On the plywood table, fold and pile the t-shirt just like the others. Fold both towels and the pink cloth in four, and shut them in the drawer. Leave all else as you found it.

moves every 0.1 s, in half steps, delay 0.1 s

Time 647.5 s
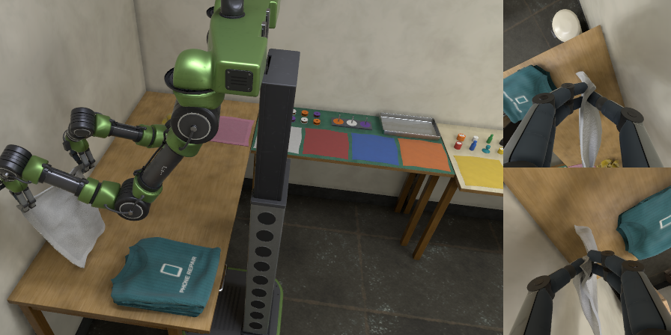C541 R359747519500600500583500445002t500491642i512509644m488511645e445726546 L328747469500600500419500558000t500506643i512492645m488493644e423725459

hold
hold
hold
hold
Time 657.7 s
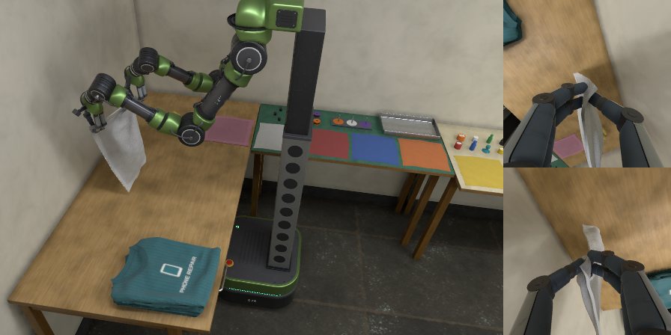C541 R385737620487599506587514453002t500491642i512509644m488511645e476725642 L358737565487599506419486557000t500506643i512492645m488493644e455725554

hold
hold
hold
hold
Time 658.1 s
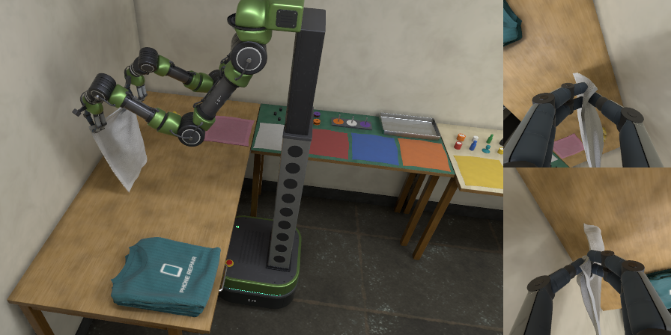C541 R385737620487599506587514453002t500491642i512509644m488511645e476725642 L358737565487599506419486557000t500506643i512492645m488493644e455725554

hold
hold
R485498517 L485498515
R466498531500498502500 L467498529500498502500
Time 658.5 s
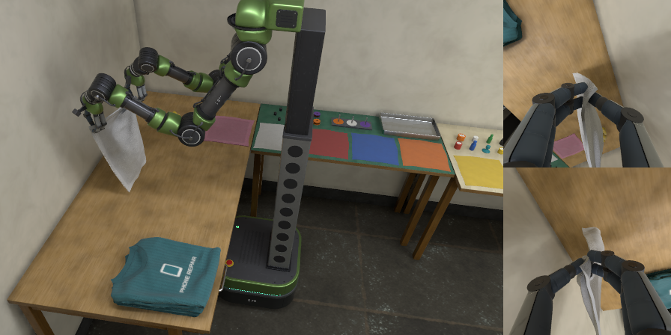C541 R384737620487599506587514453002t500491642i512509644m488511645e475725642 L358737565487599506419486557000t500506643i512492645m488493644e455725554

R450500543500496502500 L453498540
R446502546 L450500543
R448500545500496502500 L453500540500498502500
R453498542500496502500 L457500537
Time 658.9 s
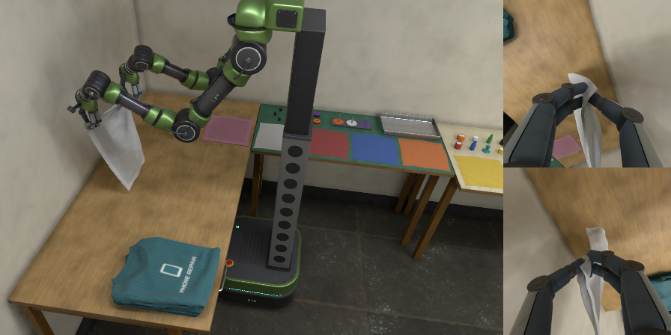C541 R375737626486599506588515455002t500491642i512509644m488511645e471723644 L349737572487599506419486557000t500506643i512492645m488493644e449721556

R459500539500494502500 L464500534501498504500
R462500536 L468500531501498504500
R468502533502496502500 L473500528501496504500
R471502530502496502500 L476502523
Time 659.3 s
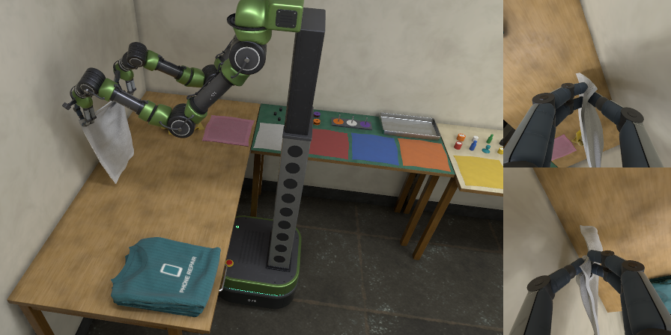C541 R369737632486599506589516457002t500491642i512509644m488511645e467721646 L343737577486599506418485556000t500506643i512492645m488493644e446718559

R477502525502494502500 L482502520
R480502522 L489504515502498502500
R487504517500494502500 L496510509
R492506512 L502516502
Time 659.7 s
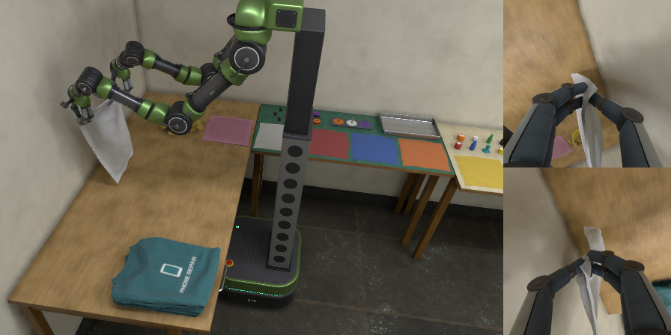C541 R365738635485599507590516460002t500491642i512509644m488511645e465720647 L340738580485599507418484554000t500506643i512492645m488493644e444717560

R501516506500496502500 L511530496500498502500
R509526502 L519542492
R518540498 L526544489
R525546495 L532538487
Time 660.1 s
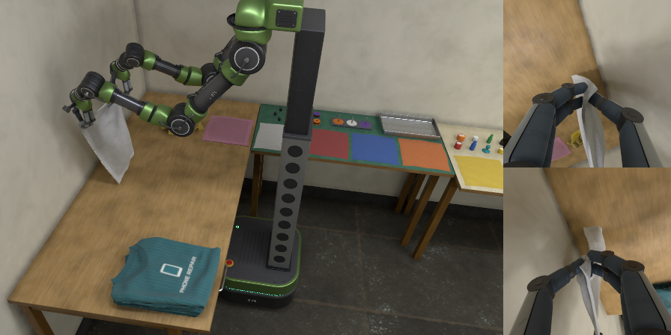C541 R365741636484599507591517461002t500491642i512509644m488511645e467721648 L342744579484598507417483554000t500506643i512492645m488493644e448720559

R533544491500500502500 L538528484500500502500
R538534488 L543520483
R544524485500500502500 L549514480500500502500
R550516484500500502500 L554512477500500502500
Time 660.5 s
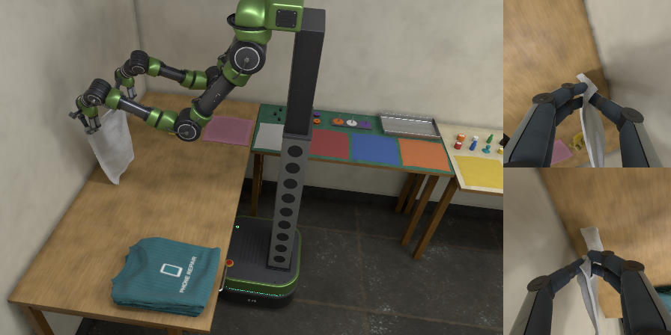C541 R370747634483598507591518462002t500491642i512509644m488511645e473725648 L348748577483598507417482554000t500506643i512492645m488493644e454724558

R555514481 L558510476
R559512480502500502500 L560510474501500504500
R563512477502500502500 L562510473
R565512477 L562512475
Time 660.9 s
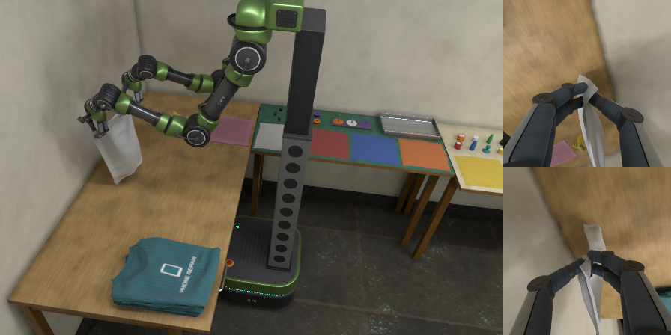C541 R378750630482598507590519462002t500491642i512509644m488511645e480729648 L357750573481598508418480553000t500506643i512492645m488493644e463729556

R563512477501500504500 L558514476500500502500
R561516479 L555518479
R558520482 L551522479
R554524483 L549526480
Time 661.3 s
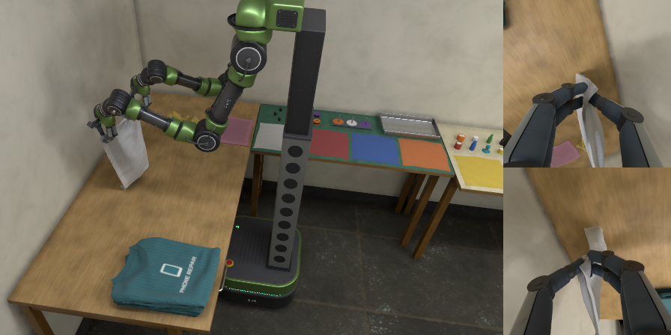C541 R387752626480598508590521462002t500491642i512509644m488511645e488732649 L365753569480598508418479553000t500506643i512492645m488493644e472733555

R550530484 L547532480
R548534484 L545538481500500502500
R546540485502500502500 L545542481
R546544485 L545544481
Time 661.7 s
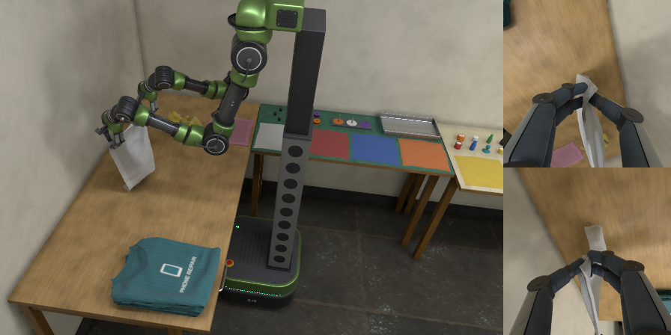C541 R395757623480598508590521462002t500491642i512509644m488511645e494735650 L372759566480598508418479553000t500506643i512492645m488493644e480736554

R546546485 L543544483
R546548485 L543546483
R546548485 L543546483502500502500
R546548485 L543546481
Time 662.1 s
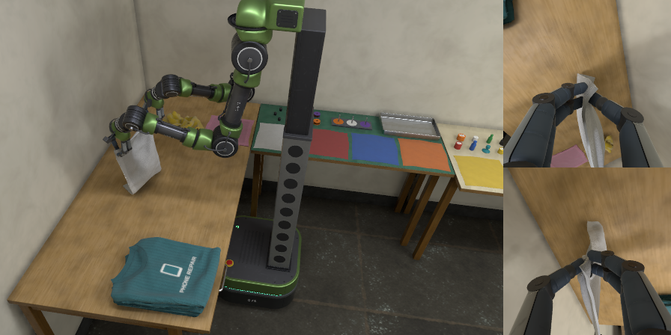C541 R401765620480598509590522462002t500491642i512509644m488511645e500737652 L379766564480598508418478553000t500506643i512492645m488493644e488738554

R546548485500500502500 L543546481
R544546487 L542542483
R533534491 L532530487
hold
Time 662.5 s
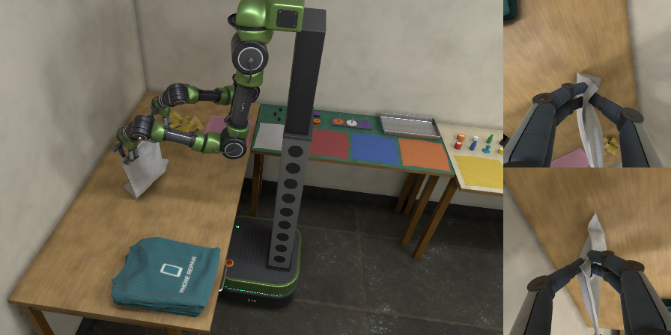C541 R407772618479597509590523463002t500491642i512509644m488511645e505738654 L385773561479597509418477553000t500506643i512492645m488493644e495739554

hold
hold
hold
hold
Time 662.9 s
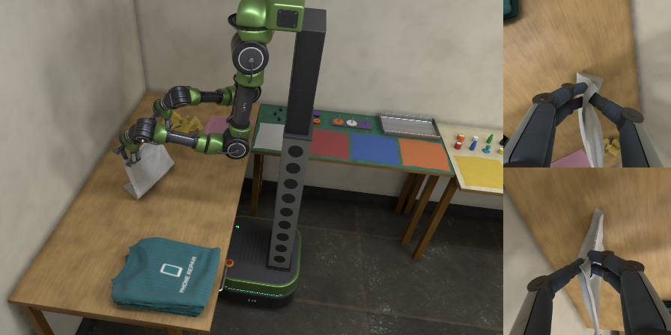C541 R408773617479597509590523462002t500491642i512509644m488511645e506738654 L385774561479597509418477553000t500506643i512492645m488493644e496739554

hold
hold
hold
hold
